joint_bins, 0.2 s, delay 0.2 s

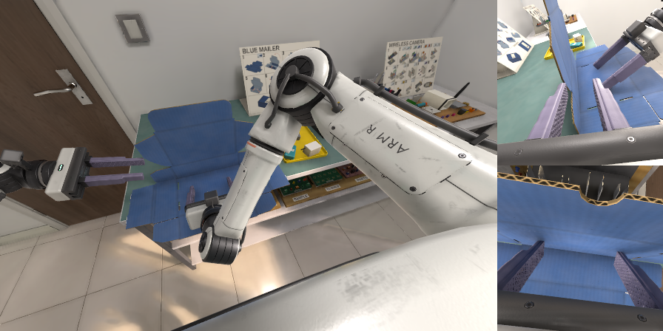R joints 99 -10 -136 114 -149 90 -34, 477 2 871, 88 1 -47, -1 100 0, 110. L joints 54 52 -59 68 -35 76 -102, 524 182 968, 2 -97 -26, -99 2 -16, 40. Torso joints 359. Base. Head -17 49. Camera 143 -23 1325, 63 -20 -75, -30 -95 0

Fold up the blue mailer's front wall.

138 143 139 124 155 97 100 218 100 155 125 172 153 91 130 0 128 128 128 128 128 128
